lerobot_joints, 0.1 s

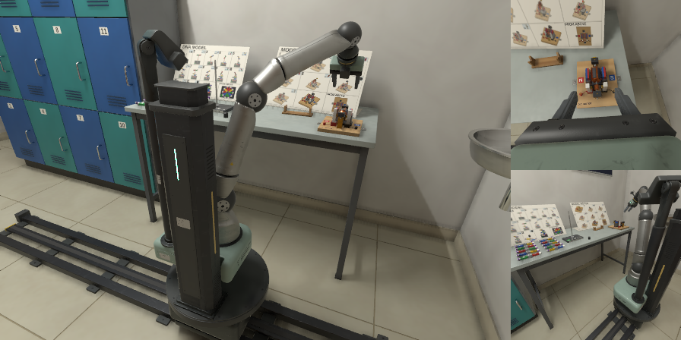R joints 52 12 -3 53 -148 -89 -48, 435 -344 961, 64 0 -77, 0 -100 0, 70. Torso joints 33. Base. Camera -733 -447 1141, 83 33 -44, 38 -92 2
{"j1.pos": 51.8, "j2.pos": 11.8, "j3.pos": -2.8, "j4.pos": 53.5, "j5.pos": -148.0, "j6.pos": -88.7, "j7.pos": -47.7, "grip.pos": 63, "t1.pos": 33.0, "forward.pos": 0.0, "left.pos": 0.0, "turn_left.pos": 0.0}

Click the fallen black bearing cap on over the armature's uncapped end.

{"j1.pos": 52.5, "j2.pos": 13.6, "j3.pos": -3.3, "j4.pos": 47.5, "j5.pos": -147.1, "j6.pos": -92.8, "j7.pos": -46.1, "grip.pos": 63, "t1.pos": 32.9, "forward.pos": 0.0, "left.pos": 0.2, "turn_left.pos": 0.0}
